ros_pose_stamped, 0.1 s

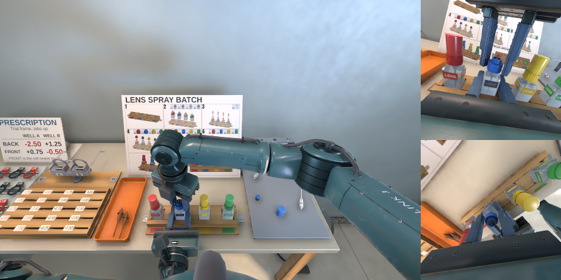R 402 87 886, -2 0 -100, -44 -90 1, 33. L 402 88 850, 100 2 -8, 2 -100 -1, 31. Base. Head 0 40. Camera 114 0 1361, 76 0 -64, 0 -100 0
right_pose: {position: {x: 0.4021, y: 0.0875, z: 0.8860}, orientation: {x: 0.974, y: -0.226, z: -0.008, w: 0.004}}
right_gripper: {position: 0.0333}
left_pose: {position: {x: 0.4019, y: 0.0881, z: 0.8499}, orientation: {x: -0.734, y: -0.005, z: -0.679, w: 0.009}}
left_gripper: {position: 0.0312}
base: {forward: 0.0000, left: 0.0000, turn_left: 0.000}
head: {pan: 0.001, tilt: 0.700}

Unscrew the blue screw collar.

right_pose: {position: {x: 0.4020, y: 0.0880, z: 0.8858}, orientation: {x: 0.898, y: -0.439, z: -0.008, w: 0.006}}
left_pose: {position: {x: 0.4020, y: 0.0881, z: 0.8499}, orientation: {x: -0.735, y: -0.005, z: -0.678, w: 0.009}}
left_gripper: {position: 0.0213}
base: {forward: -0.0002, left: -0.0002, turn_left: 0.000}
head: {pan: -0.001, tilt: 0.700}
